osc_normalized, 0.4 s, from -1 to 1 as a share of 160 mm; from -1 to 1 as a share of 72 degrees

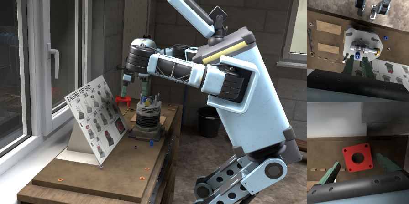R 654 -464 98, 17 4 -98, 21 -98 0, 108. L 438 -59 229, -1 -1 -100, 1 100 -1, 24. Base. Camera 128 1473 665, 16 -94 -29, -98 -19 7

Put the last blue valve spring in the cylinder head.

[0.000, 0.000, 0.000, 0.000, 0.000, 0.000, -0.97, -0.302, 0.140, 0.211, 0.001, 0.000, -0.345, 0.45, 0.000, 0.000, 0.000]
